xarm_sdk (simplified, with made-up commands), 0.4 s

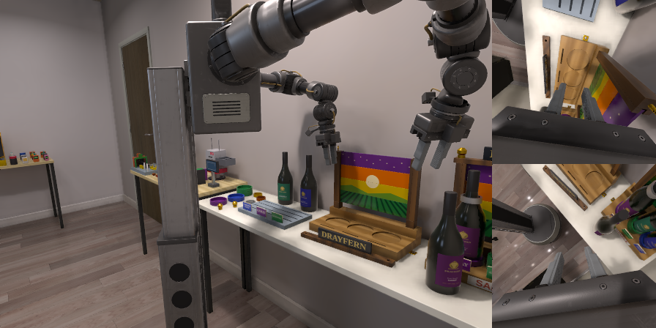R 506 -293 391, -4 34 -94, 99 10 0, 40. L 485 250 298, 10 -13 -99, 83 56 1, 31. Base. Camera 20 -942 542, 9 98 -19, 99 -10 -4
right.set_servo_cartesian([505.8, -292.9, 391.5, -180.0, -19.9, 95.9])
right.set_gripper_position(312)
left.set_servo_cartesian([484.7, 249.6, 298.4, 179.5, 9.5, 124.0])
left.set_gripper_position(240)
base.move(0.0, 0.0, 0.0)

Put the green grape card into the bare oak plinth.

right.set_servo_cartesian([505.9, -292.8, 391.1, -180.0, -19.9, 95.9])
left.set_servo_cartesian([408.3, 278.2, 233.5, 180.0, 6.0, 123.9])
